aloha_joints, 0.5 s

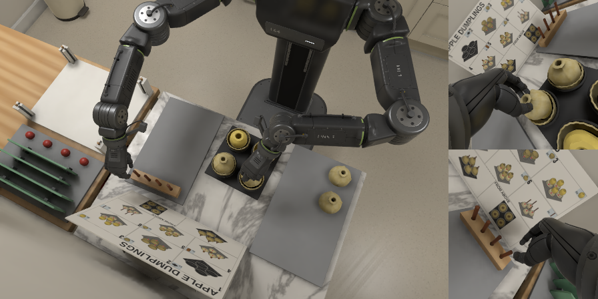R joints 92 36 -102 48 105 -47 -11, 716 -288 111, 0 0 -100, 94 35 0, 9, tips 13 24 104, 13 55 106, 6 36 62, -9 34 55, -18 33 50. L joints 86 34 -92 103 55 -64 58, 559 48 96, 0 0 -100, -94 34 0, 16, tips 12 -23 104, 20 -51 105, 5 -53 105, -8 -35 49, -18 -34 45. Torso joints 657. Base. Camera 839 145 1017, -31 -20 -93, -44 90 -5
[1.494, 0.585, -1.607, 1.800, 0.952, -1.123, 1.016, 0.20, 0.012, -0.023, 0.104, 0.020, -0.051, 0.105, 0.005, -0.053, 0.105, -0.008, -0.035, 0.049, -0.018, -0.034, 0.045, 1.604, 0.621, -1.773, 0.846, 1.825, -0.812, -0.191, 0.11, 0.013, 0.024, 0.104, 0.013, 0.055, 0.106, 0.006, 0.036, 0.062, -0.009, 0.034, 0.055, -0.018, 0.033, 0.050, 0.657, 0.000, 0.000, 0.000]

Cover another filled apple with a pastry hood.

[1.467, 0.580, -1.616, 1.792, 0.920, -1.106, 1.026, 0.02, 0.012, -0.028, 0.103, 0.020, -0.050, 0.105, 0.005, -0.050, 0.104, -0.008, -0.035, 0.049, -0.018, -0.034, 0.045, 1.604, 0.622, -1.773, 0.846, 1.825, -0.812, -0.191, 0.11, 0.014, 0.025, 0.104, 0.013, 0.055, 0.105, 0.006, 0.036, 0.062, -0.009, 0.034, 0.054, -0.017, 0.033, 0.050, 0.657, 0.000, 0.000, 0.000]
